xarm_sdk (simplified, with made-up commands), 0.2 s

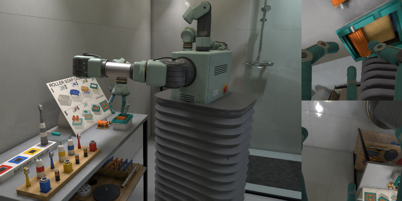R 289 -349 273, 0 0 -100, 0 100 0, 142, tips 0 -82 147, 71 41 147, -71 41 147. L 407 152 103, -5 17 -98, 42 -89 -18, 53, tips 0 38 146, 28 -16 146, -28 -16 147. Base. Camera -430 970 475, 59 -77 -26, -79 -61 0
right.set_servo_cartesian([289.3, -348.6, 272.7, 180.0, -0.1, 180.0])
right.set_gripper_position(850)
right.move_thumb(0.0, -81.8, 146.7)
right.move_index(70.7, 40.8, 146.7)
right.move_middle(-70.7, 40.8, 146.7)
left.set_servo_cartesian([407.4, 152.1, 103.4, -169.8, -1.5, 24.9])
left.set_gripper_position(314)
left.move_thumb(0.0, 37.9, 146.5)
left.move_index(28.0, -16.2, 146.4)
left.move_middle(-28.1, -16.2, 146.8)
base.move(0.0, 0.0, 0.0)

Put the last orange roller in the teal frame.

right.set_servo_cartesian([289.2, -348.6, 272.7, 180.1, -0.1, 180.0])
left.set_servo_cartesian([434.8, 164.1, 125.4, -169.7, -1.0, 23.4])
left.set_gripper_position(301)
left.move_thumb(0.0, 33.0, 146.4)
left.move_index(28.3, -16.4, 146.4)
left.move_middle(-28.7, -16.3, 146.7)
